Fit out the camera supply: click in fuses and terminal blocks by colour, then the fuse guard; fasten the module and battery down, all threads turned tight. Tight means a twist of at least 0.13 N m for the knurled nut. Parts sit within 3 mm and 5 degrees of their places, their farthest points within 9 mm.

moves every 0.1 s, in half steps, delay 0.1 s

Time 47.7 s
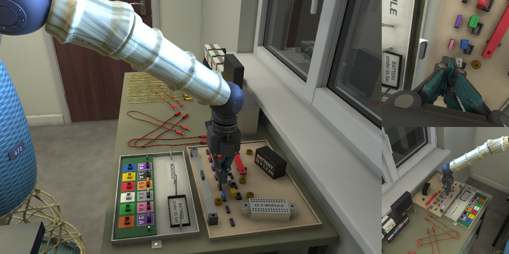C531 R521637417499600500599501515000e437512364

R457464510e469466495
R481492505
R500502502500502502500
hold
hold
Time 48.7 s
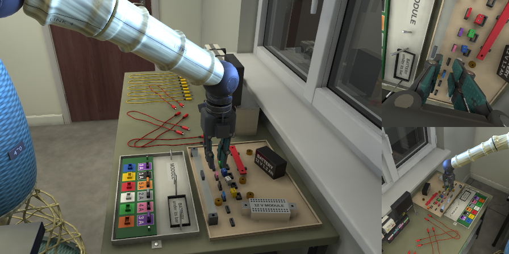C531 R519628420499600500597501523022e433508362

R542524507500474500505
R529532505500482500500
R515532503500490500500
R504520501
hold
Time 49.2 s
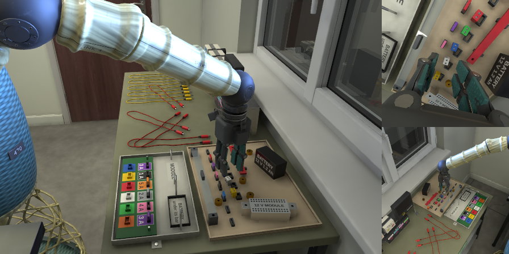C531 R527635421498600500591502541038e442518362

hold
hold
R500500500500500500480
hold
hold
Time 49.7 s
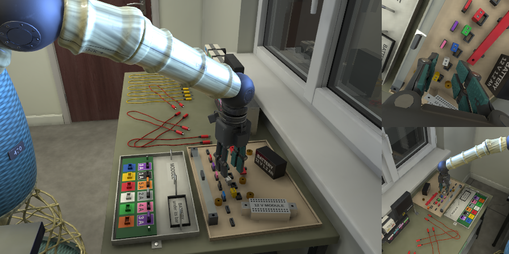C531 R528635421498600500591502542035e442519362

hold
R500504500
R500518502500502498500
R503532504
R503536504500502500500
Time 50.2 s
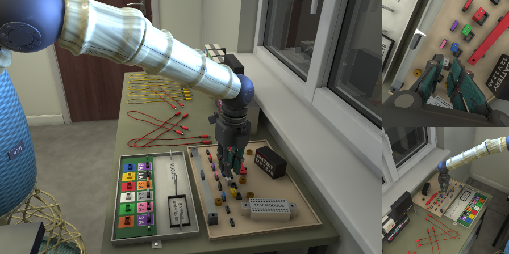C531 R528637421499600500591501541019e442519362

R500532502
R500524502
R500518502
R500512500
R498506498
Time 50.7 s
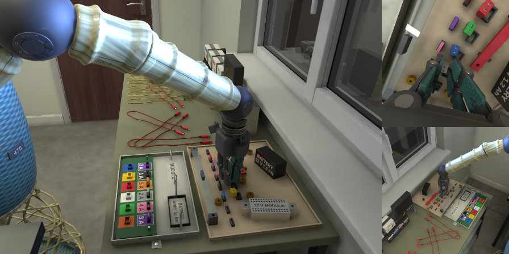C531 R528645422499600500592501540018e445523364

hold
R500500500
R500500502500500500481
hold
hold
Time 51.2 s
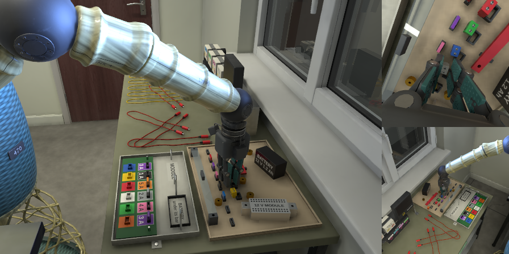C531 R528646421499600500592501540016e445523364

hold
hold
hold
R500480500
R498456500
R496426499
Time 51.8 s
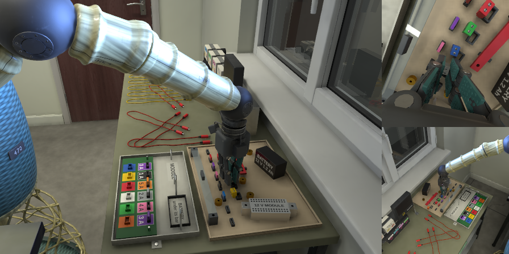C531 R528643421499600500592501540012e445523364

R487412498
R458426491500504500500e455448475
R424452483500508500500
R405476478500512502500
R401490479500512502500
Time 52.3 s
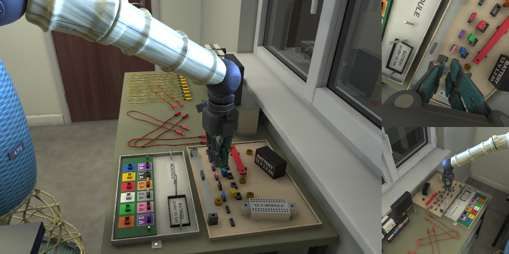C531 R516626419500600500593500536012e434509359

R399500479500512502500
R397502478500512502500
R397500478498512502500
R399500479498512502500
R399500479500512502500
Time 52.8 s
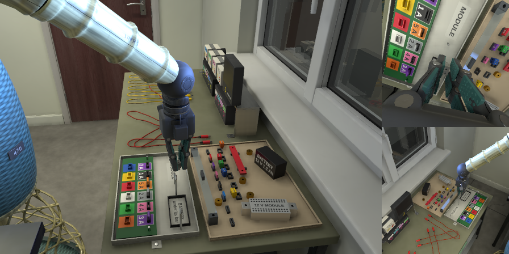C531 R489625413500600500597501526012e417495354

R399502477500512502500
R399506477500512502500
R403514481498512502500
R422540483498508502500
R445562489500506500500
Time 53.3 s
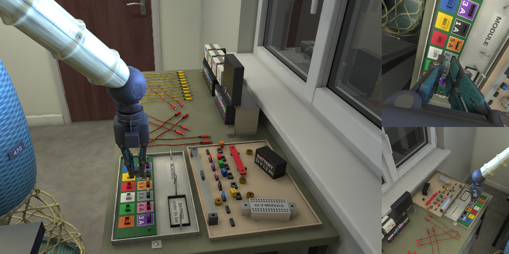C531 R462627408499600500599501515012e400484352

R475566494
R492552499
R498528500
hold
hold
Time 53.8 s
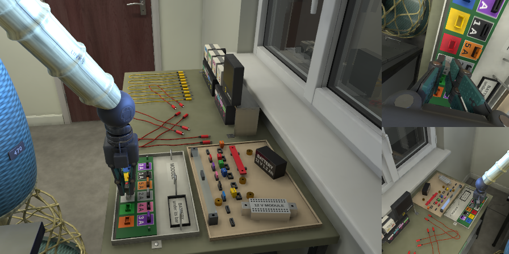C531 R457640407499600500599501513012e405485359

hold
hold
hold
R500506500
R502512502
R502514502
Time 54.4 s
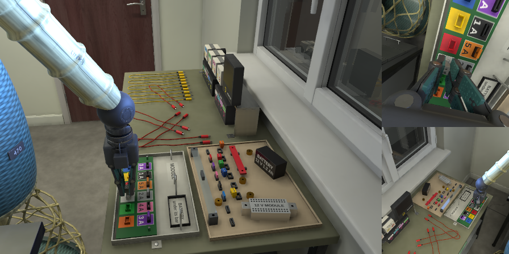C531 R457641407499600500599501513012e405485359

R500512500
R498512500
R500512500
hold
hold
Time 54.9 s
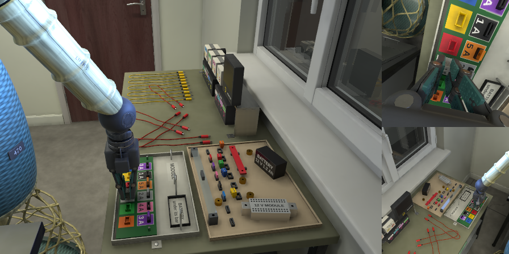C531 R457644407499600500599501513012e408487361

R500492502
R500482502
R500486502
R498494500
R500514500
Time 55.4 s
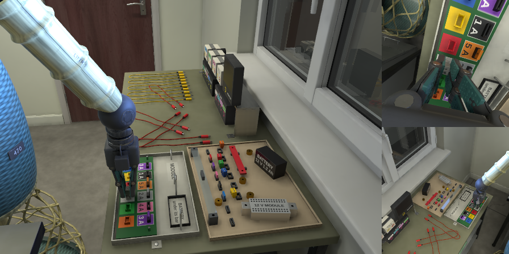C531 R457642407499600500599501513012e406486360

R502522500
R500522500
R500526502
R500532502
R500534502
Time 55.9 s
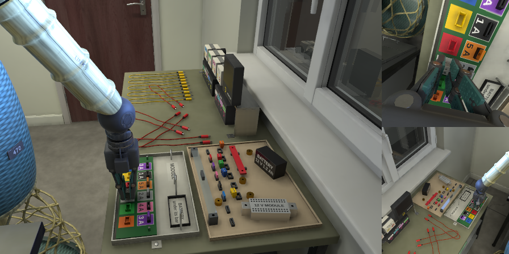C531 R457644407500600500599500513012e408487361

hold
hold
R500520500
R500506500
R500498502
R500494502
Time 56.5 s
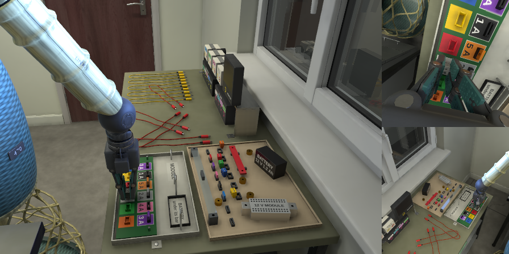C531 R457644407499600500599501513012e407487360

hold
hold
R500494502500500500511
hold
hold
hold
